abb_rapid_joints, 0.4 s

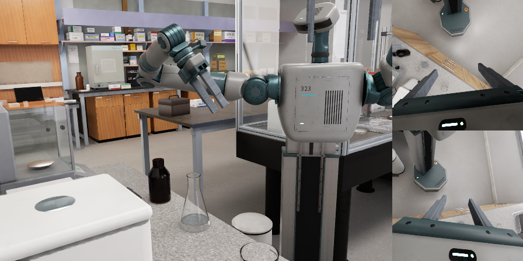R joints -4 98 31 121 -42 86 -85, 379 -355 1208, 1 56 -83, 81 48 33, 70. L joints 142 4 -106 67 142 -101 60, 522 -34 1399, 0 0 -100, 0 100 0, 128. Torso joints 717. Camera 1419 -226 1351, -96 -19 -21, -19 98 -3
T_ROB_R: MoveAbsJ [-3.7,97.9,30.9,120.9,-42.1,86.5,-85.4], vmax, fine, tool0;
T_ROB_R: g_MoveTo 69.6;
T_ROB_L: MoveAbsJ [142.4,4.5,-106.5,67.3,142.0,-101.4,60.4], vmax, fine, tool0;
T_ROB_L: g_MoveTo 128.0;
Set_torso [717.4];

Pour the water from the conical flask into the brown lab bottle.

T_ROB_R: MoveAbsJ [-4.9,82.4,27.7,114.4,-51.6,81.6,-69.2], vmax, fine, tool0;
